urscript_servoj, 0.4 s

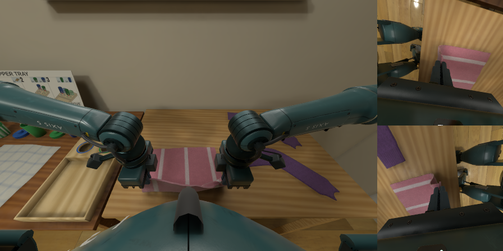R joints 101 39 -104 138 -89 79 8, 278 -112 218, -1 1 -100, -100 0 1, 3. L joints 107 41 -111 138 -89 74 5, 282 129 212, 0 1 -100, 100 -1 0, 3. Torso joints 343. Base. Head 0 43. Camera 112 0 596, 73 0 -68, 0 -100 0
servoj([1.7625, 0.6791, -1.8082, 2.4047, -1.5476, 1.3754, 0.1310]) # right
rq_move(249) # right
servoj([1.8649, 0.7076, -1.9374, 2.4166, -1.5477, 1.2977, 0.0869]) # left
rq_move(248) # left
set_torso([0.343])
set_base([0.000, 0.000, 0.0000])
set_head([-0.0011, 0.7513])

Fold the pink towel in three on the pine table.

servoj([1.6820, 0.6623, -1.8150, 2.1425, -1.3764, 1.4128, -0.1865]) # right
rq_move(255) # right
servoj([1.7716, 0.6945, -1.9325, 2.2011, -1.3685, 1.3030, -0.1141]) # left
rq_move(254) # left
set_head([-0.0007, 0.7497])
